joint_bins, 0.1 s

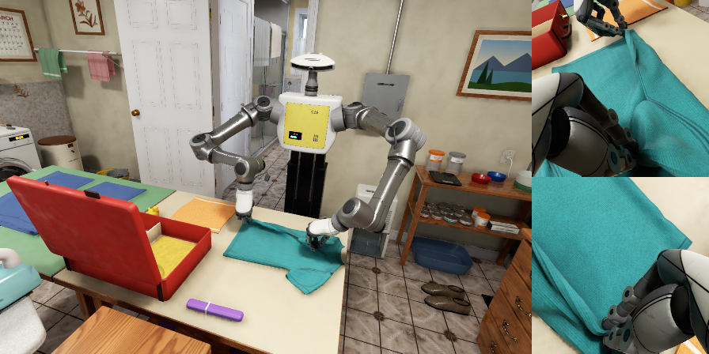R joints 52 44 -64 113 55 -86 63, 564 -127 865, -42 -9 -90, 88 18 -43, 0, tips 17 39 135, 26 51 135, 7 52 136, -11 47 60. L joints 86 47 -128 71 -3 48 83, 626 170 867, -24 -2 -97, -8 100 0, 0, tips 17 -40 135, 26 -53 135, 6 -52 136, -11 -51 132. Torso joints 751. Base. Camera 1495 225 1497, -88 -27 -40, -31 95 4

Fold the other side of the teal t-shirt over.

128 127 128 126 130 127 128 0 128 128 128 128 128 128 128 128 128 128 128 128 127 127 128 126 128 129 127 0 128 128 128 128 128 128 128 128 128 128 128 128 128 128 128 128
